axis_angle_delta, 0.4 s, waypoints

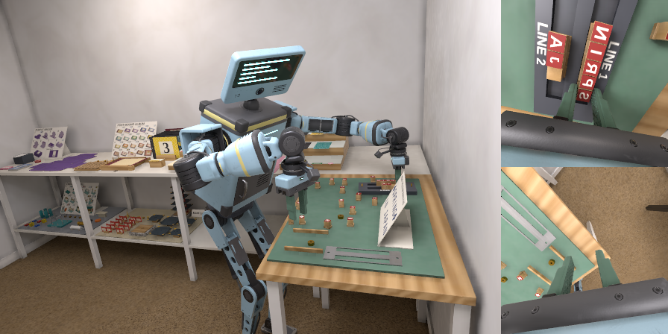R 540 -374 214, 0 1 -100, -14 -99 -1, 36. L 563 402 48, 2 0 -100, -39 92 -1, 24. Base. Camera 1053 -1119 633, -64 71 -29, 76 64 -11

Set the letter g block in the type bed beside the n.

right position: 0.0 0.0 0.1
left position: 0.0 0.0 -0.2; rotation: -0.96 -0.21 -0.18 0.8; gripper: 3.1
base: 0.0 0.0 0.0
